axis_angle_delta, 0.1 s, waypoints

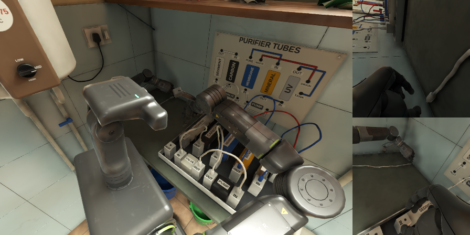R 347 148 1123, -25 21 -94, 63 77 0, 31, tips 16 24 124, 24 70 125, 6 70 125, -10 40 66, -21 39 60. L 567 599 955, 69 17 -71, -24 97 0, 14, tips 15 -26 124, 15 -68 125, 7 -44 74, -10 -40 66, -22 -39 60. Base. Camera 28 -249 1569, 43 63 -65, 82 -57 0

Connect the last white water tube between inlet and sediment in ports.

right position: 0.0 0.0 0.1; rotation: 0.03 -0.18 0.98 0.4; gripper: 3.1; thumb: 0.0 -0.1 0.0; index: 0.0 0.1 0.0; middle: 0.0 0.0 0.0; ring: 0.0 0.0 -0.1; little: 0.0 0.0 -0.1
left position: 0.1 0.0 -0.1; rotation: 0.30 -0.52 0.80 0.8; gripper: 1.4; thumb: 0.0 0.0 0.0; index: 0.0 -0.1 0.0; middle: 0.0 0.0 0.0; little: 0.0 0.0 -0.1
base: 0.0 0.1 0.0
